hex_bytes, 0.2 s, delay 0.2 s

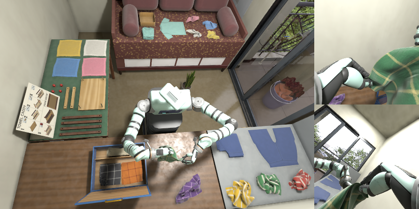R 187 1042 223, 71 68 15, 70 -71 -9, 0, tips 12 28 105, 16 40 105, 2 38 105. L 273 1165 192, -87 48 -12, -9 10 99, 0, tips 9 -34 105, 16 -41 105, 3 -39 106. Base. Camera 1580, 8 89 45, 100 -9 0

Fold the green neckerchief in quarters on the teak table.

7E87CD85680380C8C9FFF8008008008008008008008008007E08077648776E8839FFF800800800800800800800800800800800800
